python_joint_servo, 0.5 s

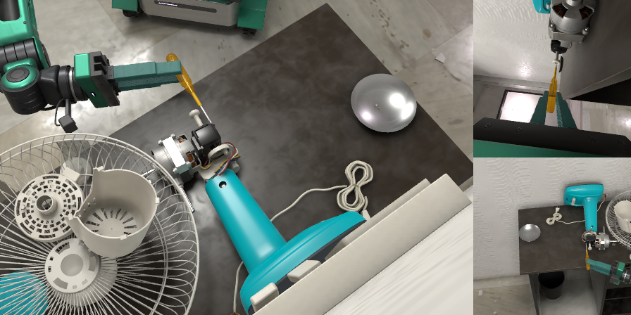R joints 27 97 73 55 -39 77 23, 951 176 51, -29 96 3, -4 1 -100, 20. Camera 1404 372 901, -34 -6 -94, -17 98 0
arm.servo_j([0.479, 1.699, 1.272, 0.961, -0.684, 1.339, 0.394])
arm.gripper.move(0.020)

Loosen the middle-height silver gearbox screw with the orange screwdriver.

arm.servo_j([0.467, 1.704, 1.280, 0.942, -0.679, 1.348, 0.393])
arm.gripper.move(0.000)
